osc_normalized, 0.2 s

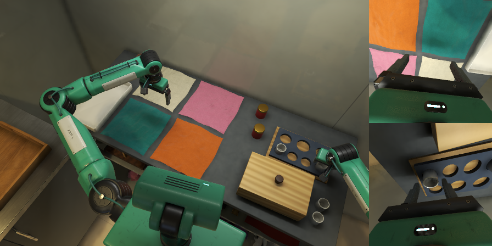R 647 -370 69, 31 0 -95, 0 100 0, 60. L 544 384 187, 0 0 -100, 0 100 0, 110. Base. Camera -57 -93 1132, 48 27 -84, 48 -88 -1

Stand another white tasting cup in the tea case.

[-0.043, -0.010, 0.155, 0.012, 0.014, -0.042, -0.08, 0.000, 0.000, 0.000, 0.000, 0.000, 0.000, -1.00, 0.000, 0.000, 0.000]
